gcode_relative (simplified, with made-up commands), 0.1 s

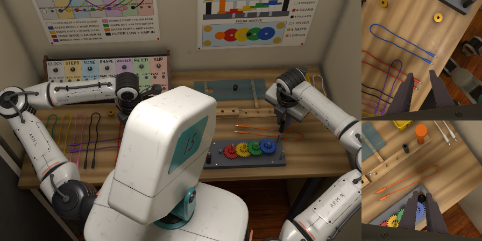R 551 -218 147, 18 -9 -98, -43 -90 0, 17. L 359 220 148, 0 0 -100, -56 -83 0, 36. Base. Camera -210 -135 1178, 54 20 -82, 30 -95 -3

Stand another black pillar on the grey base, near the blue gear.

T1 G91 G1 X-0.7 Y1.2 Z-4.0 A0.0 B0.0 C0.0 S0.0
